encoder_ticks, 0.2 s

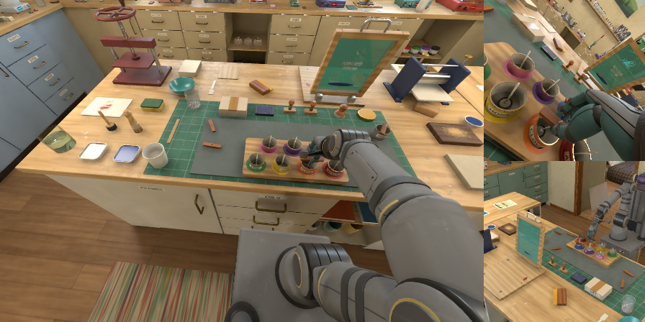R joints -4 -24 -11 138 -6 28 2, 389 -33 96, 0 0 -100, 100 -9 0, 12, tips 13 27 104, 21 50 106, 5 52 104. Torso joints 470. Base. Head 6 54. Camera 11 166 572, 58 6 -81, 10 -99 0
2008,1780,1926,3622,1979,2364,2071,12,13,27,104,21,50,106,5,52,104,470,0,0,2048,2114,2668

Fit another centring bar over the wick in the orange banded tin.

2008,1797,1924,3643,1980,2326,2071,0,14,32,103,19,46,104,5,51,104,470,0,0,2048,2114,2668
